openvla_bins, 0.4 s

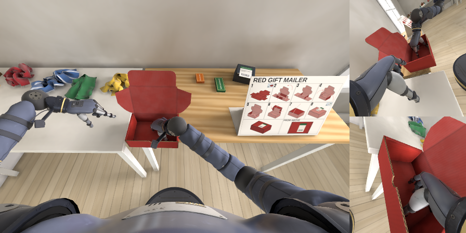R -80 96 685, -1 57 82, -73 -57 38, 67, tips 15 -12 123, 15 96 126, 7 43 74, -10 40 66, -21 40 59. L -333 20 606, 28 55 79, -92 38 7, 72, tips 15 12 123, 15 -105 124, 7 -44 74, -10 -40 66, -21 -39 60. Base. Head 0 55. Camera 1430, 0 -58 -82

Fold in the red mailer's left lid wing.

128 128 128 128 128 128 176 128 128 128 128 128 128 128 128 128 128 128 128 128 128 128 117 84 165 104 154 122 190 128 128 128 128 128 128 128 128 128 128 128 128 128 128 128 128 128 128 128 128
